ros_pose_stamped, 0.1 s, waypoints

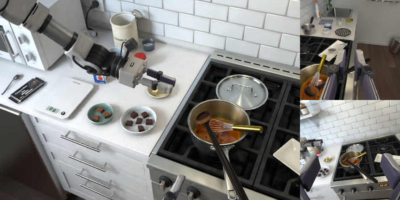R 569 -75 1418, 64 76 -7, 74 -64 -22, 96. L 630 311 1317, 76 -62 -20, -63 -78 0, 15. Camera 408 -361 1976, 17 68 -71, 95 -31 -7
right_pose: {position: {x: 0.5689, y: -0.0753, z: 1.4176}, orientation: {x: -0.694, y: -0.235, z: -0.582, w: 0.353}}
right_gripper: {position: 0.0960}
left_pose: {position: {x: 0.6300, y: 0.3114, z: 1.3166}, orientation: {x: 0.729, y: -0.256, z: 0.597, w: 0.213}}
left_gripper: {position: 0.0148}

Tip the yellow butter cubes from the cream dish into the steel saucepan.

right_pose: {position: {x: 0.5690, y: -0.0767, z: 1.4174}, orientation: {x: -0.693, y: -0.234, z: -0.583, w: 0.353}}
left_pose: {position: {x: 0.6574, y: 0.4394, z: 1.2025}, orientation: {x: 0.794, y: -0.225, z: 0.553, w: 0.115}}
